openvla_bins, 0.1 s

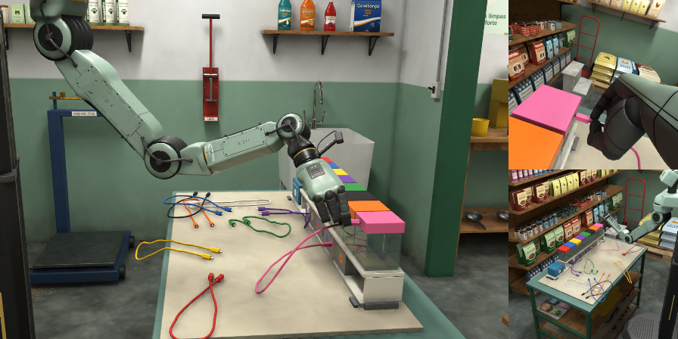R 207 128 1159, 37 91 19, 6 18 -98, 0, tips 18 48 130, 25 65 132, 8 54 76, -14 52 67. Base. Camera 595, 2 -97 -24

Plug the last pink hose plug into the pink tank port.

129 127 128 128 128 128 0 128 128 128 128 128 128 128 128 128 128 128 128 128 128 128
